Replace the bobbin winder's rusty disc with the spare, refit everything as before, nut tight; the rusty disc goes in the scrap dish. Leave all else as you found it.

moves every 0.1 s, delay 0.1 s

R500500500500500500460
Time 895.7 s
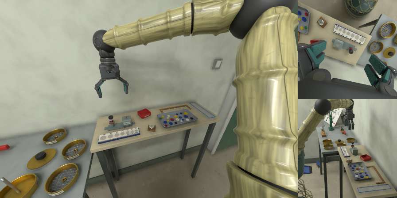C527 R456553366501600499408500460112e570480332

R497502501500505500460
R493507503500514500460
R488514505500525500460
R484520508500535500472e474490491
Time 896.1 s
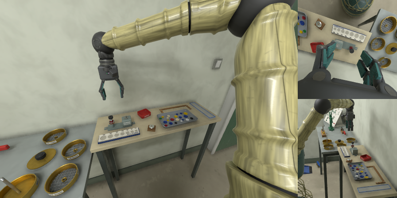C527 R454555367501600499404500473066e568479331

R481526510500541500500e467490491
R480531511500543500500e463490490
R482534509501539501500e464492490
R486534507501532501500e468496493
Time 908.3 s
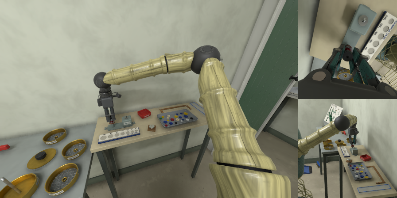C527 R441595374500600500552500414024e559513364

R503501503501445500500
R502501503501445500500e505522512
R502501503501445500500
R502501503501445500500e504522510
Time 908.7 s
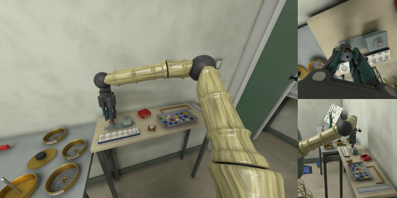C527 R442595374500600499598500478024e561522370

R502501503501445500500
R502501503501445500500e503520509
R501501502501446500500
R501501502501449500500e502518507
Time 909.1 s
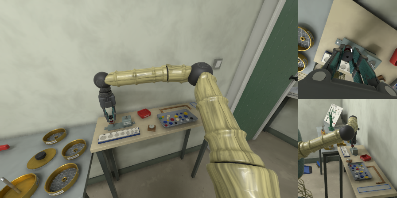C527 R442595374500600499583500556024e562530373

R501501502501466500500
hold
hold
R501501502501499500500
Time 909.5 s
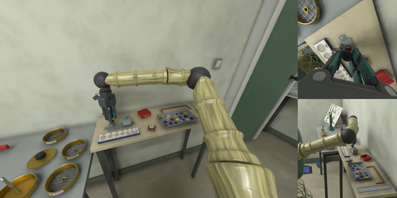C527 R442595374500600499547501588024e562534375

hold
hold
R500500500500500500500
hold
hold
hold
R500500500500500500516
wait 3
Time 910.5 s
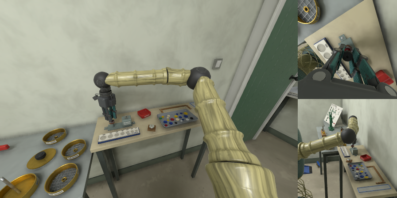C527 R442595374500600499546501589024e562534375

hold
hold
hold
R500500500501515500500
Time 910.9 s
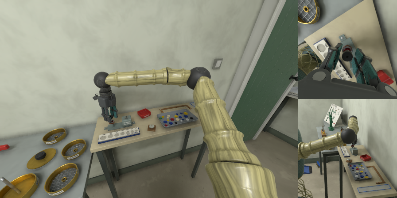C527 R442595374500600499546501589040e562534375

R500500501500537500500e500488495
R500499501500549500500
R501500501500553500500e500484493
R500500500500554500500
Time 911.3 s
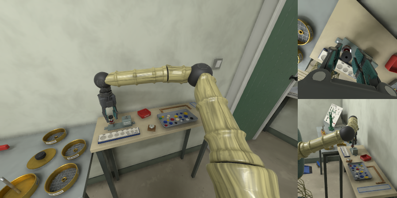C527 R442595374500600500586500551040e562530373

R500500500500554500500e498483492
R500499500500554500500
R500499500500554500500e498481490
R500498500500554501500
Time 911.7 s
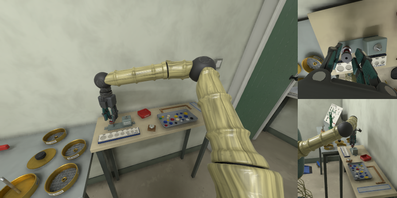C527 R442595375500600500596500473040e561522369

R500499500500554501500e497481489
R500499500500554500500
R499500500499554500500e494479488
R499500500499554500500
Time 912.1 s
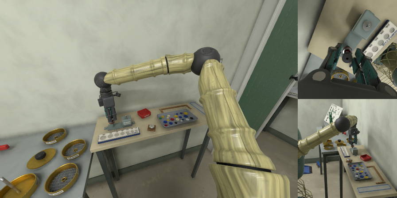C527 R442595375500600500546500411040e560513364

R500500500500555500500e492478485
R500499500500556500500
R500499500500557500500e490475481
R500499500500557500500
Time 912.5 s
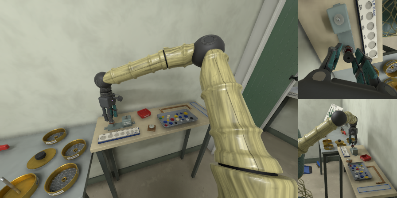C527 R442595375500600500466500406040e556503358

R500499499500557500500e487474478
R500499499500557500500
R500500500500559500500e482473474
R499500500500559500500
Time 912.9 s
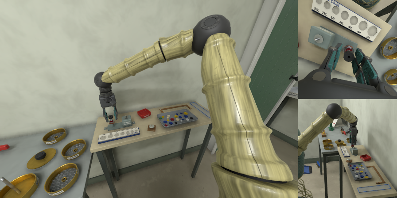C527 R442595375500600500406500465040e550492348

R499499500500559501500e477474470
R500499500500559501500
R500499500500560500500e472477466
R500500500500559500500
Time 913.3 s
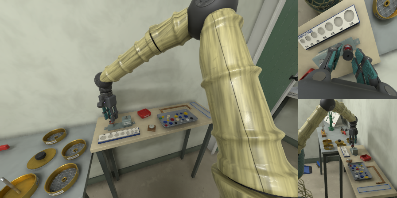C527 R442595375500600500414500552040e540480335

R499500500500551500475
R500499500500530500500
hold
hold
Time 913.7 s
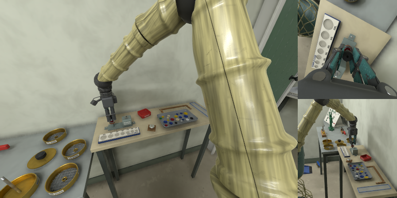C527 R442595375500600500459500591025e529473322

R500500503500492500500e508503508
R500500503500470500500
R501500503501449500500e530518533
R501500502501440500500
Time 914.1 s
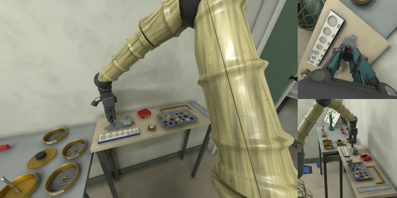C527 R442595375500600500435501576024e532474325

R501500502500439501500e533526538
R501500502500439500500e531528538
R501500502500439500500
R501500502500438500500e525530532
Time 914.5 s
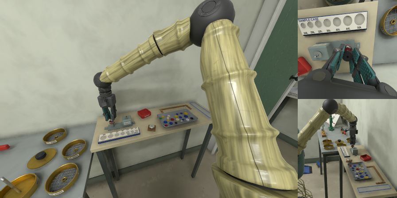C527 R442595374500600500400500497024e545484340

R502500501500438500500
R502500502500440500500e521531528
R502500502500441500500
R502500502500442500500e516529523
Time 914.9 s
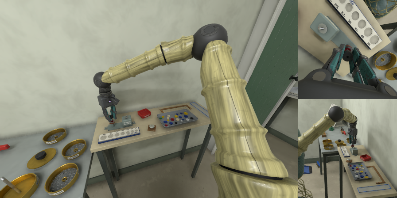C527 R442595374500600500439500421024e553496352

R503500502500442500500
R503500502500443500500e513528520
R503500502501444500500
R503500502501444500500e510525516
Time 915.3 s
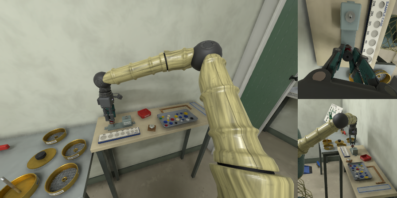C527 R441595374500600500518500402024e558507361

R503500502501444500500
R503500503501445500500e507524514
R503500503501445500500
R502500503501444500500e506523512
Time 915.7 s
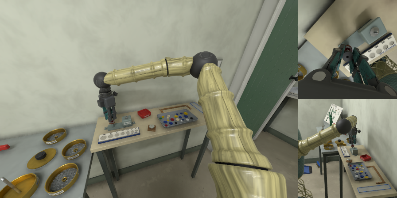C527 R441595374500600500584500446024e560517367

R502500503501445500500
R502500503501445500500e504521510
R502500503501446500500
R502500503501446500500e503520509
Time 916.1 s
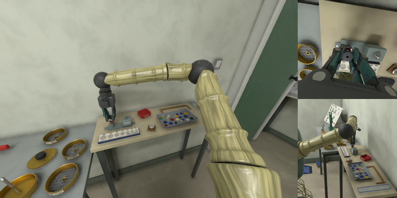C527 R442595374500600500597500524024e562526371

R501500502501447500500
R501500502501447500500e502520508
R501500502501460500500
R501500502500481500500
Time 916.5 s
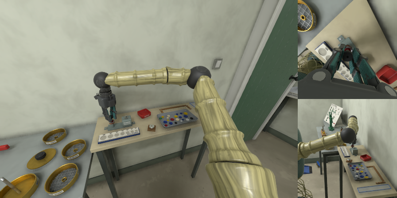C527 R442595374500600500553500584024e562533375

hold
hold
R501500502500500500516
hold
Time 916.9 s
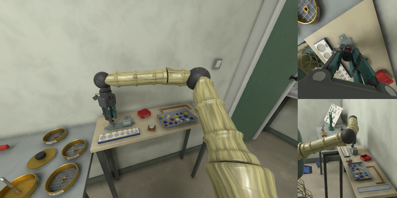C527 R442595374500600500546500589024e562535375

hold
hold
R500499500501505500500
R500499500500523500500
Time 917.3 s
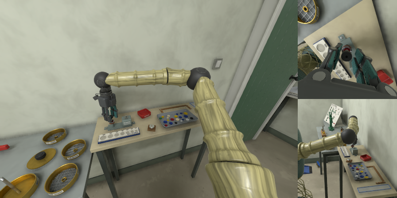C527 R442595374500600500547500588040e562535375

R500499500500542500500e500488495
R499499500500551500500
R500500500500551500500e499484493
R500500500500552501500
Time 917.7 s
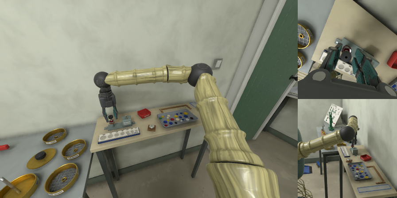C527 R442595374500600500589500545040e562530373

R500500500500554500500e499483492
R500499500500554500500
R500499500500553500500e498481490
R500498500500554501500
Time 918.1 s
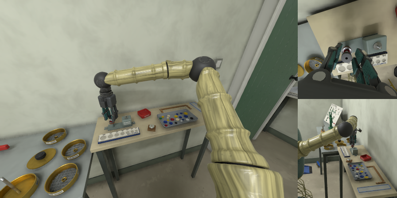C527 R442595375500600500594500467040e561522369

R500500500500554501500e496481489
R499500500499554500500
R499500500499554500500e494479488
R500499500500554500500
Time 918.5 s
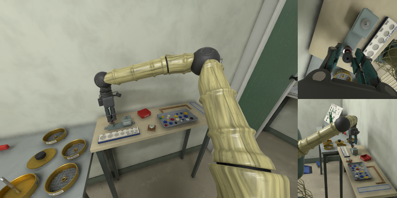C527 R442595375500600499541500409040e560513364

R500499499500555500500e493477485
R500499499500556500500
R500500500500557500500e490476481
R500499500500556500500
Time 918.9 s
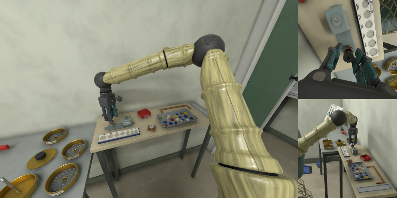C527 R442595375500600500459500409040e556503357

R500499500499556500500e487475478
R500499500500558501500e485474477
R499500500500559500500
R500499500500560500500e478472471
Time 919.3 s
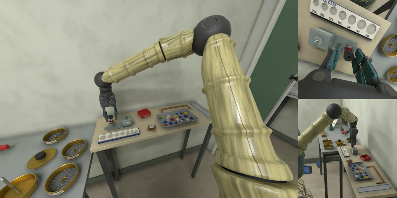C527 R442595375500600500404500471040e551492348

R499499499500559500500
R500499500500559500500e475475468
R500499500500560500500
R500500500500559500500e471479465
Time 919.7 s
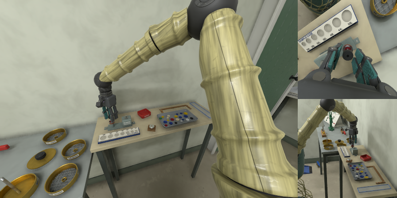C527 R442595375500600500418500557040e540480335

R500500500500546500475
R500499500500522501500
hold
hold
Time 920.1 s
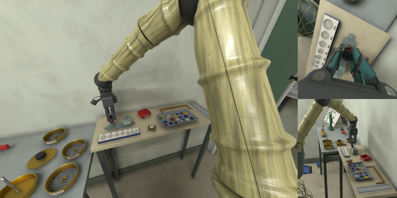C527 R442595375500600500459500591025e531474324

hold
hold
R500500502501486500500
R500500502501462500500e520513524
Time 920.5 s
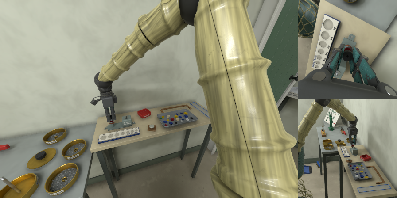C527 R442595375500600500457500590025e531474324

R500500502500446500500
R501500502500440500500e532525538
R501500502501439500500
R501500502501438500500e528529535
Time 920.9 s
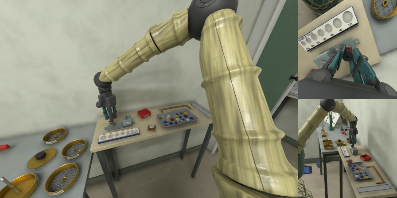C527 R442595375500600500406500534024e541480335

R501500502500439500500
R501500502500439500500e523531532
R502500501500440500500
R502500501500441500500e518529526
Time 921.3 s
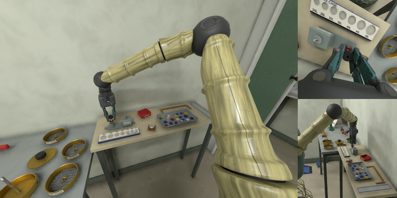C527 R442595374500600500415500448024e551492349

R502500502501442500500
R502500502501441500500e515529522
R503500502501442500500
R503500502500443500500e511527518
